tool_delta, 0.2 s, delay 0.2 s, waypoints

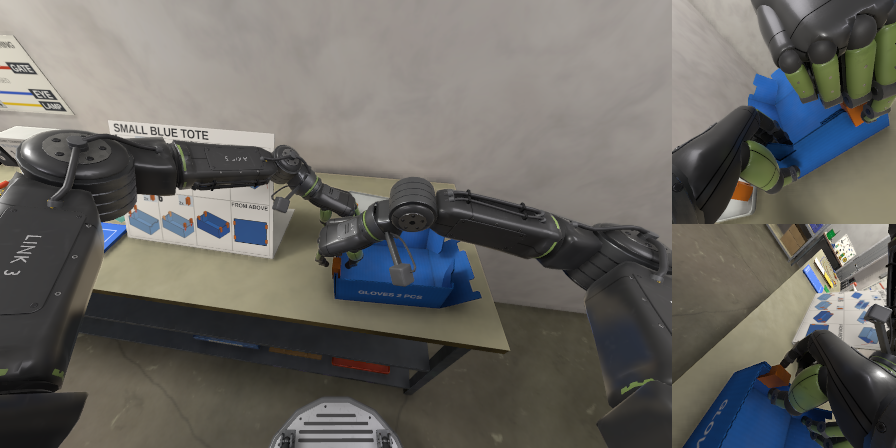R 2 423 292, -3 98 19, -100 -4 4, 20, tips 16 22 124, 15 71 126, 7 45 65, -10 42 57, -22 40 52. L 20 447 400, 17 99 -4, -98 17 13, 23, tips 15 -20 124, 21 -57 125, 2 -59 125, -12 -58 121, -28 -60 109. Base. Head 0 46. Camera 520, 0 72 69, 100 0 0

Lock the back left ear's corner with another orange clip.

R495501471499500501514t499491500i499509500m500499509r500499505l500500506 L500507496500500497508t500497500i500488500m502489500r500489500l501488500 B500500500
